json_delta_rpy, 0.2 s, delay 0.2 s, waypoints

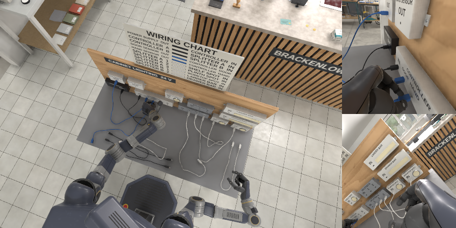R 395 -443 179, 34 93 -14, 94 -34 0, 19, tips 15 23 124, 15 71 126, 7 44 74, -10 40 66, -22 39 59. L 688 158 84, 64 -2 -77, -3 -100 0, 0, tips 16 -36 124, 16 -57 126, 7 -45 63, -10 -43 56, -22 -42 51. Base. Camera 248 -128 1402, 30 10 -95, 33 -94 0

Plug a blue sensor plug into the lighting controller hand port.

{"right": {"position": {"x": 0.5, "y": -0.2, "z": -0.3}, "rotation": {"roll": -0.2, "pitch": 0.2, "yaw": -0.6}, "thumb": {"thumb_x": 0.1, "thumb_y": 0.0, "thumb_z": 0.0}, "index": {"index_x": -0.2, "index_y": -1.0, "index_z": 0.0}, "middle": {"middle_x": -0.1, "middle_y": 0.2, "middle_z": -0.2}, "ring": {"ring_x": -0.1, "ring_y": -0.1, "ring_z": -0.2}, "little": {"little_x": 0.3, "little_y": 0.0, "little_z": 0.1}}, "left": {"position": {"x": 7.7, "y": -3.6, "z": -0.1}, "rotation": {"roll": -0.2, "pitch": 0.4, "yaw": 1.4}, "thumb": {"thumb_x": 6.1, "thumb_y": -35.8, "thumb_z": -17.9}, "index": {"index_x": 8.0, "index_y": 36.0, "index_z": -20.9}, "middle": {"middle_x": 0.0, "middle_y": -0.1, "middle_z": 0.0}, "ring": {"ring_x": 0.0, "ring_y": -0.1, "ring_z": 0.1}, "little": {"little_x": 0.4, "little_y": 0.0, "little_z": -0.1}}, "base": {"forward": 0.0, "left": 0.1, "turn_left": 0.0}}
